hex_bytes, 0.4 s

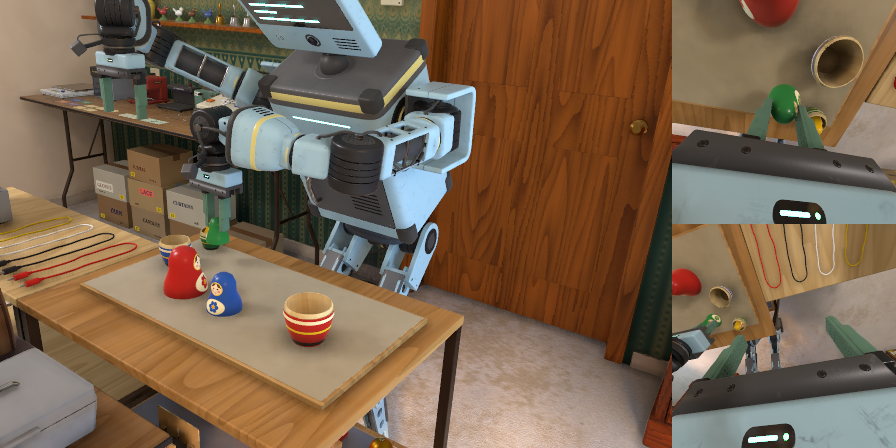R -455 244 1308, 0 100 0, -80 0 61, 110. L -235 450 1172, 0 100 0, -79 0 61, 33. Base. Camera 551, 1 35 94, 100 -3 0

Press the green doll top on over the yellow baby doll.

800800800800800800000680A8466E800800800CF7800800800
